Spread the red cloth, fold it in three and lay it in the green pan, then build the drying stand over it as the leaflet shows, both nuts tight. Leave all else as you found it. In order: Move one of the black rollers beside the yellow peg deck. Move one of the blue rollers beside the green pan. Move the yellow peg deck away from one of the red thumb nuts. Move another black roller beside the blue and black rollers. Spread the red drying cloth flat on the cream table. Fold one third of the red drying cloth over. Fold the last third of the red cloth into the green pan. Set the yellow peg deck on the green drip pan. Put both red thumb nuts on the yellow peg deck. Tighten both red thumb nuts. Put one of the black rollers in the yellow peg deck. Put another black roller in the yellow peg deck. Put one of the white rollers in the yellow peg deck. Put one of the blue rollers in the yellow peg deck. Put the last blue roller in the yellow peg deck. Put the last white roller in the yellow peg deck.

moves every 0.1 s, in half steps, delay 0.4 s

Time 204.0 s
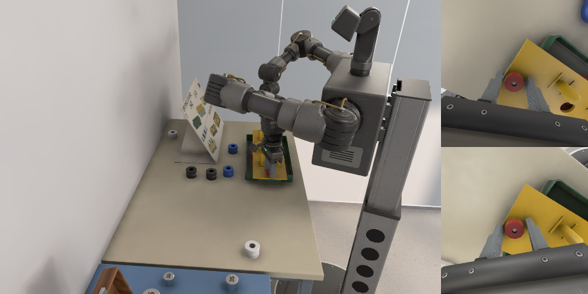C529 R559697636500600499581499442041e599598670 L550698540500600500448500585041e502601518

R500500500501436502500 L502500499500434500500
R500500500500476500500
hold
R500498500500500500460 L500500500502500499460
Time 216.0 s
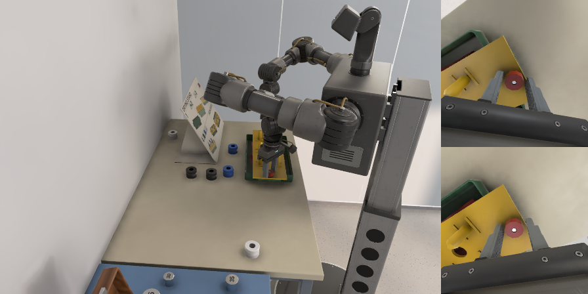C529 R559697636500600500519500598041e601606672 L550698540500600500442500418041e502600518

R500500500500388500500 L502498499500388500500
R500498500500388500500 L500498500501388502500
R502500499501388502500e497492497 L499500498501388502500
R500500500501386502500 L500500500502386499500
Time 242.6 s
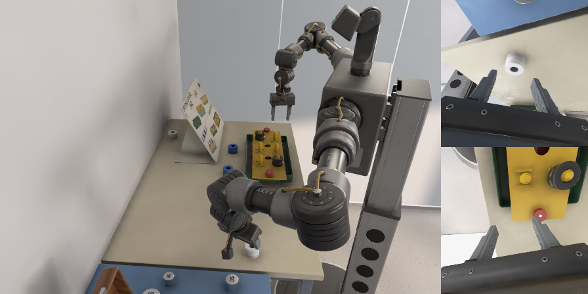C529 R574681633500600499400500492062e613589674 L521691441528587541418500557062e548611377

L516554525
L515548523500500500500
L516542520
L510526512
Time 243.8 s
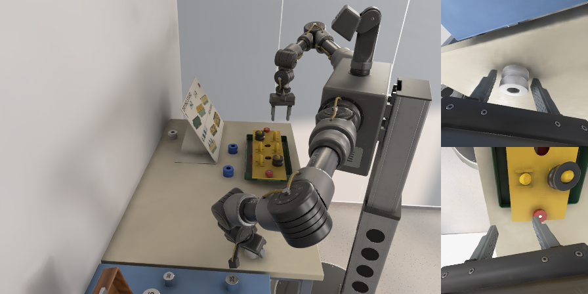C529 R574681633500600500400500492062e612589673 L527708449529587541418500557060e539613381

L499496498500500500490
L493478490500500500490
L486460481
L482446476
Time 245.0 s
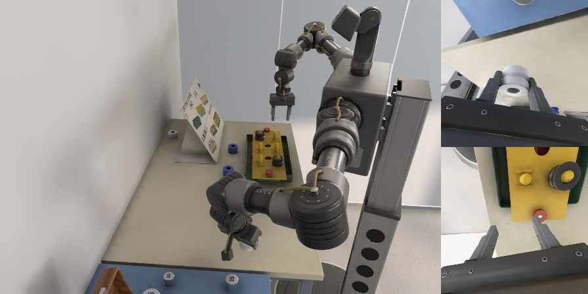C529 R574681633500600499400500492062e612589673 L521691441528587541418500557045e548610377

L503498532500502500500
L507498567500504500500
L512500588500506500500
L513500599500506500500
L514498602500506500500
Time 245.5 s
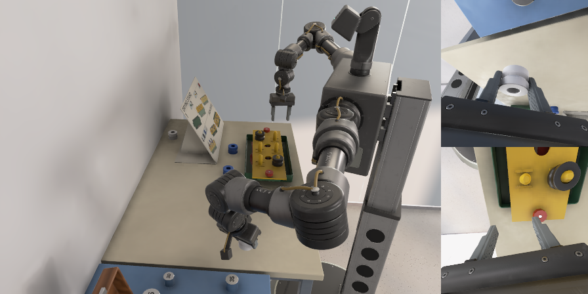C529 R574681633500600500400500492062e612589673 L521691441529587541418500557045e546610378

L514496602500506500500
L516496602500506500500e414502561
L518494603
L518490603502504501500
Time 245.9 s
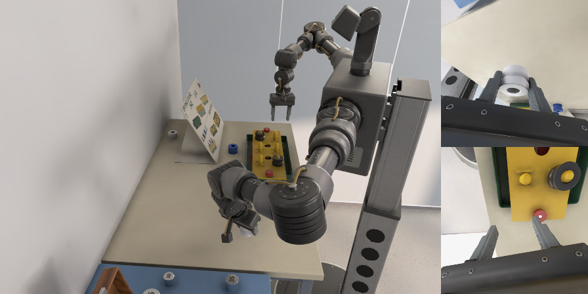C529 R574681633500600500400500492062e612589673 L523691460530587539421500561045e532612385

L520490603502504499500
L519488601
L523486599
L526484601e432498610
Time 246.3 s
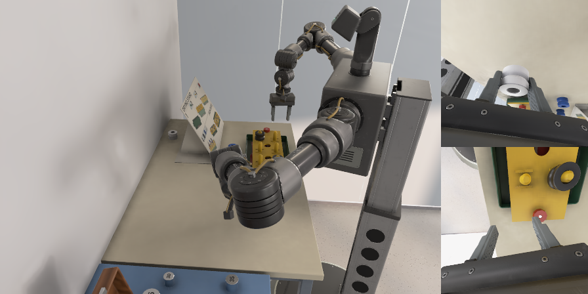C529 R574681633500600500400500492062e612589673 L527690482532587538423501563045e513613400

L526482601e438492621
L527482598e448488620
L528482600
L525482599
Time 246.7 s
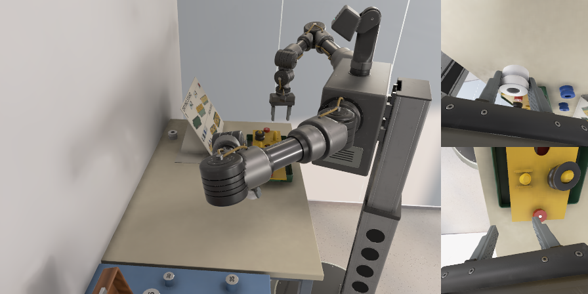C529 R574681633500600500400500492062e612589673 L532687506533587538424500565045e497613421

R500498500 L525482599
L525482599
L525482599
L523484599
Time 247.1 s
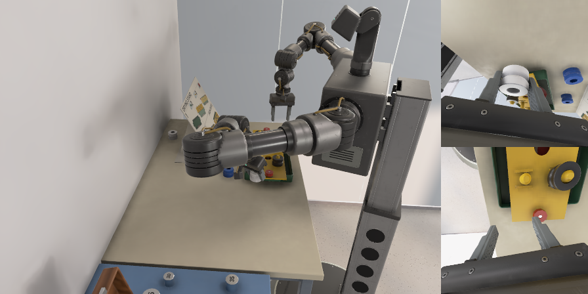C529 R574681633500600500400500492062e612589673 L537684525533587538424500565045e488611447

L521490598e504488605
L515498585
L508510569
L503526537
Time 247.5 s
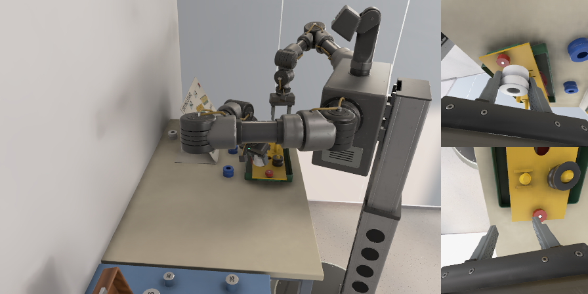C529 R574681633500600500400500492062e612589673 L542680548533587538424501565045e486610471

L501540510
L499548498
R496498495 L499550496
R477496473 L501550498
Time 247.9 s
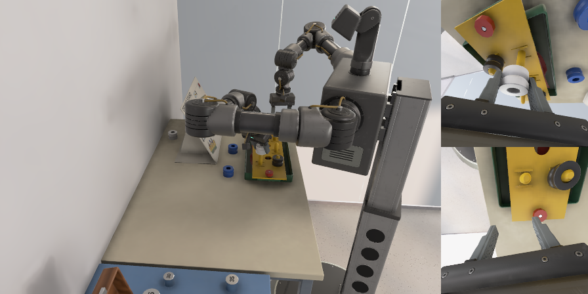C529 R574681633500600499400500492062e612589673 L544681562533587538424501565045e488611486

R456494449 L501546498498502501512
R433490422e392476451 L499528496
R418488405e376474434 L499506496500500500500
R414490400500502500500e377480424 L499470496
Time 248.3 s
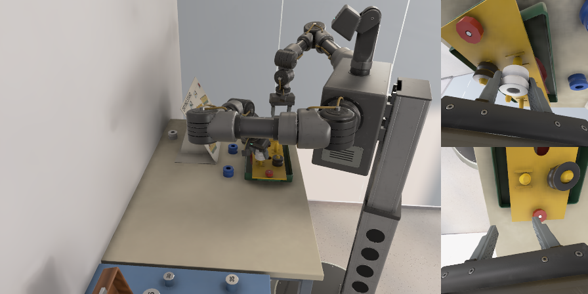C529 R573681632500600500400500492062e609589673 L544692563532586539424500565045e488620486

R414492400500508500500e386486419 L498440494500500500505
R417498402500518500500e395496414 L485436469495500504500
R414502400498530501500e404502409 L467450437490500509500e489432455
R414510398500544500500 L451470404487500512500e488436431
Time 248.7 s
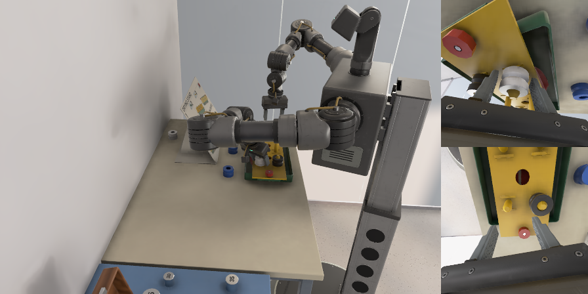C529 R558679615500600500400500492062e585584660 L544696562533587538424500565057e489621486

R414516398501556502500 L441488386483500513500
R417524402501570502500 L437496379481500514500
R415530404501582502500 L435496380481500514500
R416534408501588502500 L437496379482502516500
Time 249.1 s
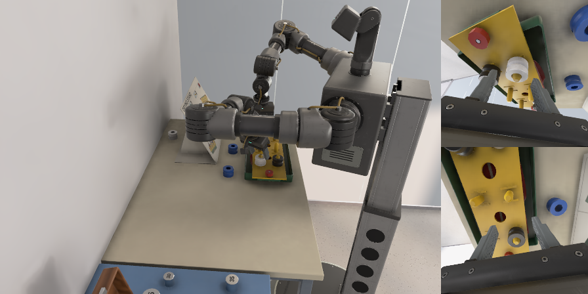C529 R541679595501600499400501509062e564584640 L540684554528590534424499565062e486607477

R421532411501586502500e451528391 L438496381482502516500e511466411
R433526422501574502500e465518402 L437496379481500514500e518468411
R446520439501560502500e475520422 L436494377482500516500e523474410
R470512469501534502500 L439494378482500516500e527468417
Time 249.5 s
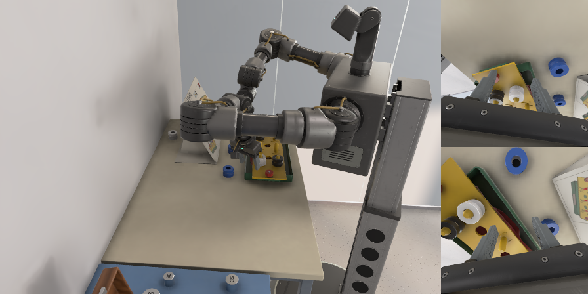C529 R523684574501600500418500558062e550593619 L527683529519595523424500565062e486601458

R488504493 L438494383479500514500e529462423
L448494401483500513500e530462439
R501500504498500501500 L461496426486500510500e522474456
L477498457e513486475
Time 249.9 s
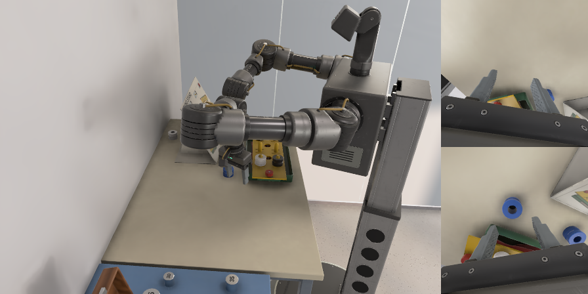C529 R510690558501600501456500590062e544596602 L514682503509599511424499565062e491594438

hold
R501500502
hold
hold
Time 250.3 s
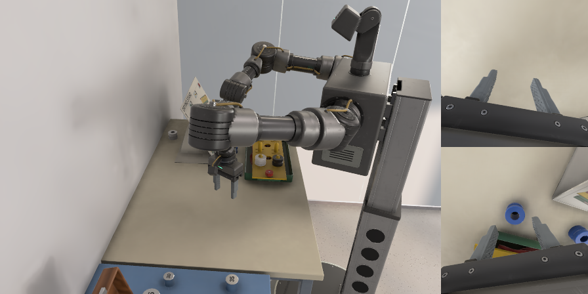C529 R510690558500600500457500590062e544597602 L504681484501600501424500565062e496589428

hold
R500532500
R500562500
R501570502 L500500500
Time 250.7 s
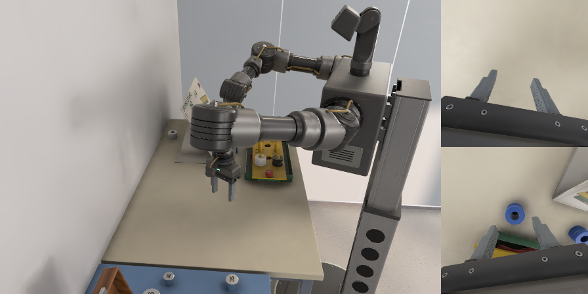C529 R510690558500600500457500590062e544597603 L503681484500600500424500565062e496589428

R499560504501500502500
R502556501
R502550499
R500530500
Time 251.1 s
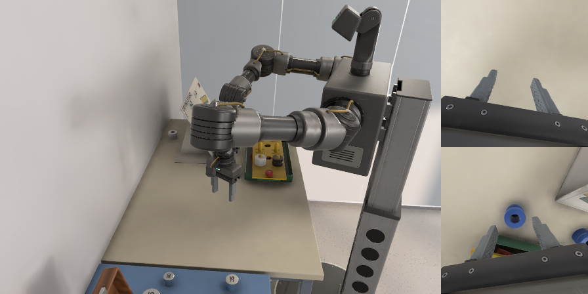C529 R510698558500600500457500590062e543604602 L503681484500600500424500565062e496589428

hold
R500500500
R502498499500500500460
R500498500500500500460
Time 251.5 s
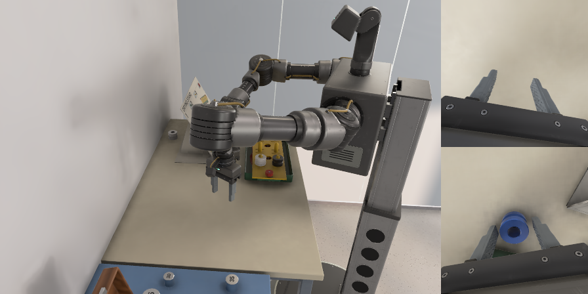C529 R510709559500600500457500590062e543611601 L503681484500600500424500565062e496589428

R500500500500500500460
R500500500500500500460
R500496500500500500490
R500476500500500500490e502478501
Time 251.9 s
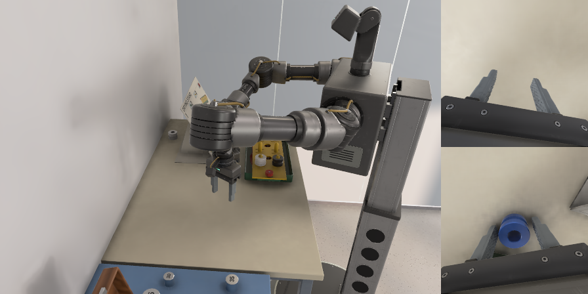C529 R510709559500600500457499590047e543611601 L503681484500600500424500565062e496589428

R500452500500500500490e500458506
R500436500
R502430499
R502432499
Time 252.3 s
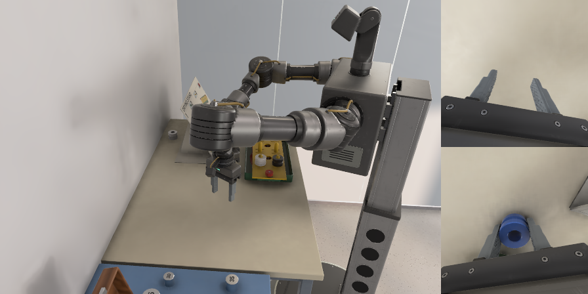C529 R509706559500600500457499590045e543610601 L503681484500600500424500565062e496589428

R500442500
R500466500
R500486500
hold
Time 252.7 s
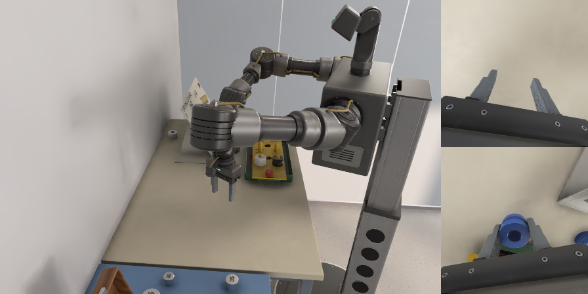C529 R510694558499600500457499590045e544600603 L503681484500600500424500565062e496589428

hold
R522486517
R544470535
R562456555e529460577
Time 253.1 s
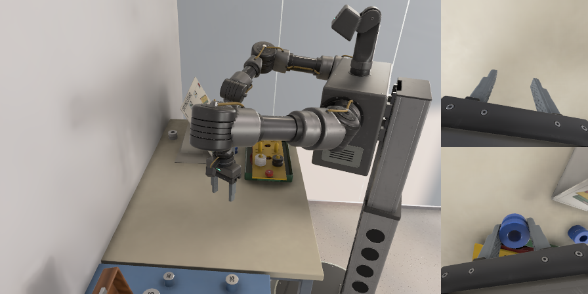C529 R510689558500600500457500590045e544597603 L503681484500600500424500565062e496589428

R576452565e540440580
R586460573500504500500e548440584
R591474573499506498500e553456587
R589492574499510498500
